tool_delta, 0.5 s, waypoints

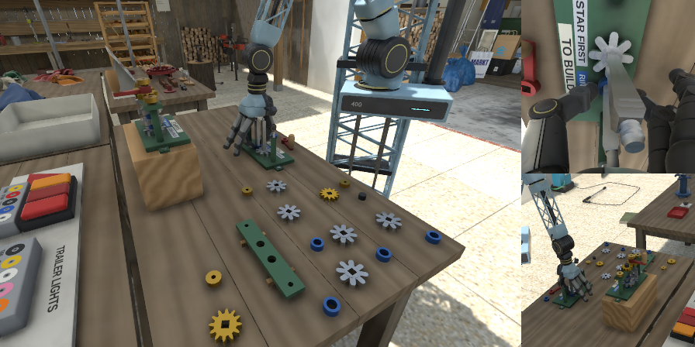R -22 397 872, -3 100 -1, -86 -3 -51, 22, tips 0 -26 176, 30 94 176, 0 19 176, -30 104 173. Base. Camera 436, -1 52 85, 100 2 0

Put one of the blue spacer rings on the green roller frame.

R500501484500500500506t500496500i500500500m500504500r500501499 B500500500
